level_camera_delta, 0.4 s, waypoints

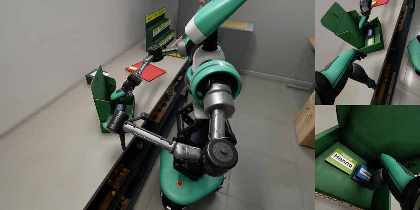R -213 703 823, 0 100 3, -100 0 -4, 42, tips 15 16 124, 21 72 125, 4 72 126, -13 71 122, -28 90 109. L -149 615 525, 0 100 1, 42 1 -91, 96, tips 15 12 123, 21 -106 124, 4 -106 126, -13 -107 122, -28 -104 102. Base. Camera 1594, 2 63 77, 100 -3 0

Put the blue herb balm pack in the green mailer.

R499502499500500500499t500499500i500501500m500501500r500501500l500500500 L500500500t500500500i501499499m500500500l500501501 B500500500
